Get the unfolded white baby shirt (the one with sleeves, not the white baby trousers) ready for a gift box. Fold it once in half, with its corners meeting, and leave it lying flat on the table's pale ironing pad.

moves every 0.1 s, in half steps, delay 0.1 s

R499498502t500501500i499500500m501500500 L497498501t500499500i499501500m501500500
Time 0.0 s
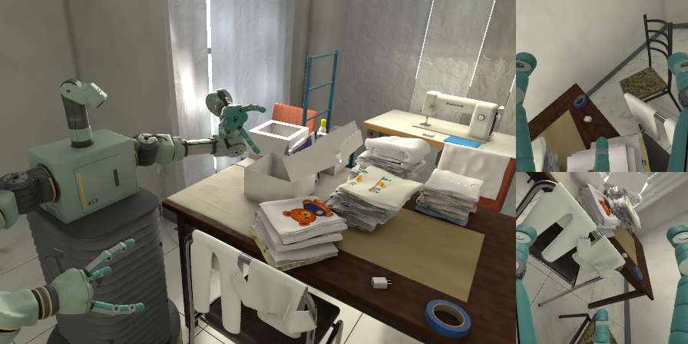C525 R427639409563522574576462447142t500418647i571541647m429541647e322633384 L493589513545516412411498454142t500582647i571459647m429459647e475635606

R497490501t500509500i492496500m508496500 L497490501t500491500i492505500m508505500
R497478501t500512500i490494500m510494500 L497478501t500488500i490506500m510506500
R497464501t500511500i491494500m509494500 L497464501t500489500i490505500m510506500
R497454501t500507499i491495499m509495499 L497454501t500492500i491505500m509505500
R499460502t500506500i491495500m509495500 L499460502t500494500i490505500m510505500
R499472502t500505500i491495500m509495500 L499474502t500495500i491506500m510505500
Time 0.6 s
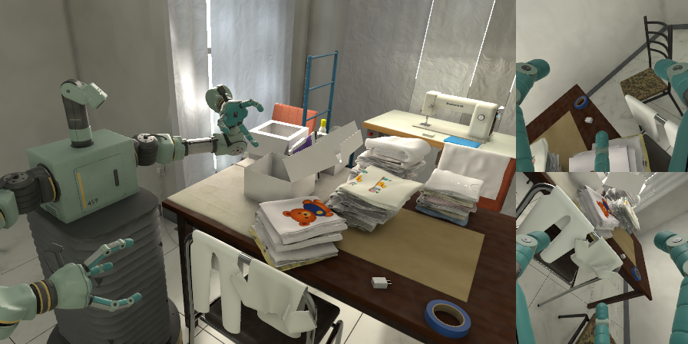C525 R427634409563522574576462447116t500433647i556533647m444533647e322630384 L493583513545516412411498454116t500567647i557467647m443467647e477630603

R499488502t500506500i490494500m510494500 Lt500495500i491506500m509506500
Rt500507500i490494500m510494500 Lt500493500i490506500m510506500
Rt500508500i490494500m510494500 Lt500492500i490505500m510506500
Rt500508500i490494500m510494500 Lt500492500i490505500m510506500
Rt500508500i490494500m510494500 Lt500492500i490506500m510506500
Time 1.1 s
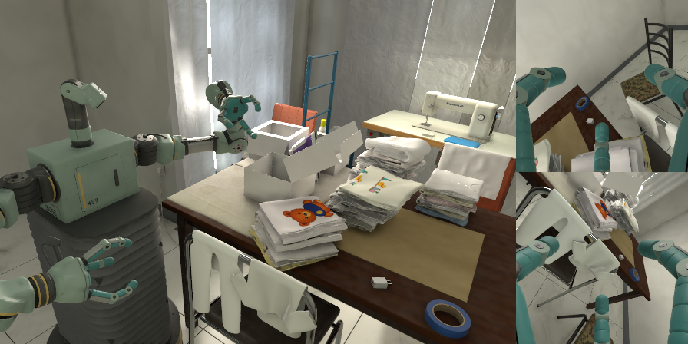C525 R427632409563522574576462447086t500444647i542524647m458524647e323630384 L493581513545516412411498454086t500556647i542476647m458476647e477629603

Rt500508500i490494500m510494500 L497496503t500492500i490506500m510506500
R497496503t500509500i495497500m505497500 Lt500492500i495503500m505503500
Rt500512500i495497500m505497500 L497494503t500489500i495503500m505503500
Rt500512500 L497496503t500488500
Rt500502500i496498499m504498499 Lt500499499i497502499m503502499
